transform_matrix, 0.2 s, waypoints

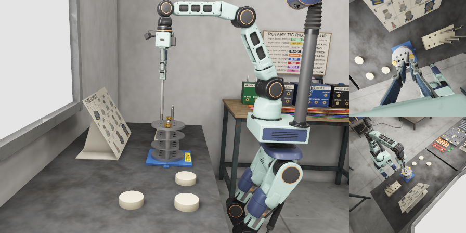R 542 115 1226, 0 0 -100, -12 -99 0, 13. Base. Camera 476 1469 1360, 1 -97 -23, -100 -1 4
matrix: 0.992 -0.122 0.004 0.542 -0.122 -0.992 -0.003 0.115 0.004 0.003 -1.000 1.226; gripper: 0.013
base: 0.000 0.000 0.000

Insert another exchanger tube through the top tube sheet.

matrix: 1.000 -0.023 0.005 0.540 -0.023 -1.000 0.001 0.151 0.005 -0.001 -1.000 1.229; gripper: 0.000
